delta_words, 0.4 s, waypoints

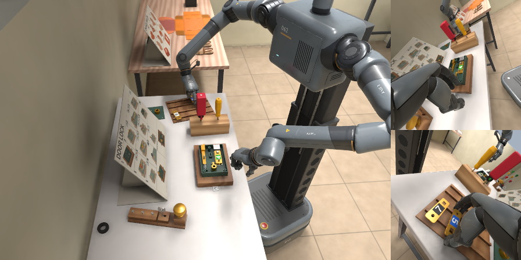R -19 980 1297, -1 100 0, 38 1 -92, 71, tips 17 4 124, 28 91 124, 6 91 125, -13 41 62. L 177 862 694, -1 100 -1, 62 0 -78, 34, tips 17 -22 124, 26 -72 124, 6 -72 125, -13 -40 66. Base. Camera 1005, 0 69 73, 100 1 0

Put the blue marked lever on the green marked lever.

R left 7 up 37 near 17 cw 1 close 15t501505501i500497501m500498500r500500500 L right 0 close 1t500500500i500501500r500500500 B500500500
